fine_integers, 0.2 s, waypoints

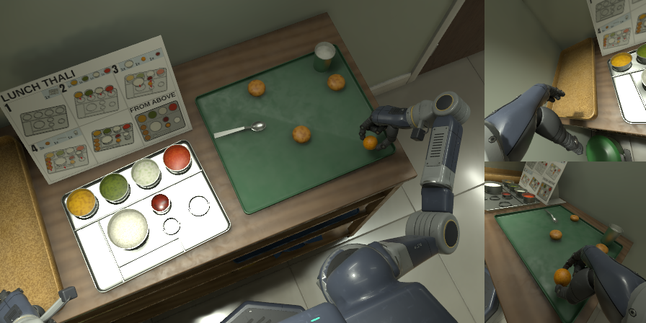R 309 -588 61, -9 39 -92, 98 21 -1, 20, tips 15 22 124, 15 70 125, 6 44 66, -10 40 59, -21 40 53. L 469 308 200, 0 0 -100, -97 -24 0, 96, tips 15 12 123, 21 -106 124, 4 -106 125, -13 -107 122, -28 -104 102. Base. Camera 121 19 1369, 26 -22 -94, -64 -77 0
30866,-58827,6119,-17562,-21776,-3585,1956,1520,2226,12389,1539,7006,12504,624,4357,6616,-964,4038,5906,-2116,3982,5337,46900,30775,19987,-24690,19383,15,9600,1507,1199,12309,2109,-10566,12423,400,-10620,12530,-1254,-10690,12154,-2814,-10437,10222,0,0,0

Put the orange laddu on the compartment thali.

32346,-53847,6139,-17022,-22109,-3597,555,1612,3129,12225,1634,6159,12344,623,4358,6417,-970,4093,5781,-2089,4019,5274,46938,30849,19972,-24729,19480,13,9600,1507,1199,12309,2109,-10566,12423,400,-10620,12530,-1254,-10690,12154,-2814,-10437,10222,58,32,-4
